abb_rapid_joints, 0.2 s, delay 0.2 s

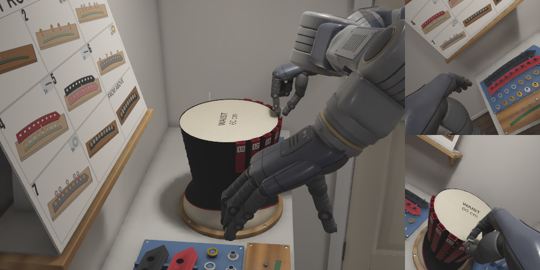R joints 66 75 -91 137 35 -75 75, 422 -155 264, 23 16 -96, 97 -2 23, 0, tips 15 37 124, 17 54 126, 6 45 63, -10 42 56, -22 42 50. L joints -14 101 72 106 -68 -104 -86, 430 393 362, 0 0 -100, -100 0 0, 96, tips 15 12 123, 21 -106 124, 4 -106 125, -13 -107 122, -28 -104 102. Torso joints 622. Base. Camera 445 861 728, 14 -87 -46, -99 -14 -5
T_ROB_R: MoveAbsJ [66.1,75.2,-90.5,136.9,34.5,-75.3,75.2], vmax, fine, tool0;
T_ROB_R: g_MoveTo 0.0;
T_ROB_R: Set_thumb [15.1,36.7,124.0];
T_ROB_R: Set_index [16.5,53.9,125.6];
T_ROB_R: Set_middle [6.2,44.9,62.6];
T_ROB_R: Set_ring [-9.7,41.9,55.9];
T_ROB_R: Set_little [-21.8,42.0,50.5];
T_ROB_L: MoveAbsJ [-14.2,100.7,72.1,106.3,-67.6,-104.3,-86.1], vmax, fine, tool0;
T_ROB_L: g_MoveTo 96.0;
T_ROB_L: Set_thumb [15.0,12.0,123.1];
T_ROB_L: Set_index [21.1,-105.7,124.2];
T_ROB_L: Set_middle [4.0,-106.2,125.3];
T_ROB_L: Set_ring [-12.6,-106.9,121.5];
T_ROB_L: Set_little [-28.2,-104.4,102.2];
Set_torso [622.0];
Set_base [0.0,0.0,0.0];

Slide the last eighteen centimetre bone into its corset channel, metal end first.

T_ROB_R: MoveAbsJ [66.0,75.2,-90.5,136.8,34.5,-75.4,75.3], vmax, fine, tool0;
T_ROB_R: g_MoveTo 5.5;
T_ROB_R: Set_thumb [15.1,32.5,124.0];
T_ROB_R: Set_index [15.5,61.9,125.6];
T_ROB_R: Set_middle [6.2,43.5,70.8];
T_ROB_R: Set_ring [-9.7,40.8,61.9];
T_ROB_R: Set_little [-20.8,39.4,57.1];
